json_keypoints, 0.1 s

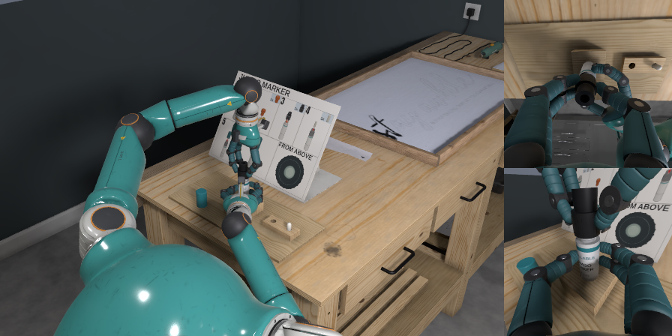R 576 287 88, 81 56 -17, 57 -82 0, 25, tips 0 -20 145, 12 22 146, -12 22 146. L 583 287 146, -1 5 -100, -18 -98 -5, 21, tips 0 18 145, 12 -19 146, -12 -21 146. Camera -430 -521 914, 68 53 -51, 61 -79 0
{"right": {"points": [478.8, 220.1, 108.4, 563.4, 305.7, 87.8, 589.0, 268.5, 87.7], "thumb": [0.0, -20.5, 144.6], "index": [11.5, 21.7, 146.1], "middle": [-11.5, 21.8, 146.0]}, "left": {"points": [584.3, 280.6, 265.7, 579.7, 266.5, 144.9, 587.0, 307.2, 146.9], "thumb": [0.0, 18.5, 144.8], "index": [11.5, -18.9, 145.7], "middle": [-11.5, -21.1, 146.2]}}

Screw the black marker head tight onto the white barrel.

{"right": {"points": [478.7, 219.9, 108.5, 567.4, 299.5, 88.0, 584.7, 274.4, 87.9], "thumb": [0.0, 6.1, 131.3], "index": [11.5, -1.0, 137.1], "middle": [-11.5, -0.5, 137.4]}, "left": {"points": [580.1, 281.3, 264.7, 574.1, 277.1, 144.2, 589.8, 298.6, 145.6], "thumb": [0.0, -8.0, 132.4], "index": [11.5, 2.3, 136.9], "middle": [-11.5, 3.7, 135.3]}}
